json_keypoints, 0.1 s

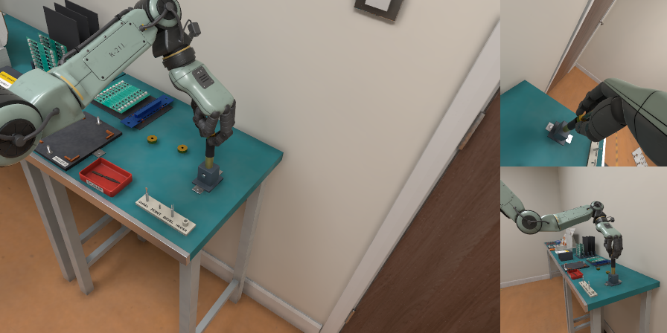R 616 -296 150, 1 0 -100, -32 -95 0, 9, tips 19 42 148, 31 71 150, 8 69 149, -14 51 68. Camera -31 -483 702, 72 10 -69, 25 -96 13
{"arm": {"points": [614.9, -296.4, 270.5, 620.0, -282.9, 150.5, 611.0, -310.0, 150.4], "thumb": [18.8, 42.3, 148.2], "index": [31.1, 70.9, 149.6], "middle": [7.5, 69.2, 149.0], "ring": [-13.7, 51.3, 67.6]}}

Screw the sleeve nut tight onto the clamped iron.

{"arm": {"points": [616.8, -296.7, 271.3, 620.9, -287.7, 151.3, 611.9, -305.6, 151.4], "thumb": [18.8, 41.3, 148.2], "index": [31.1, 71.9, 149.6], "middle": [7.5, 70.2, 149.0], "ring": [-13.6, 50.5, 68.1]}}
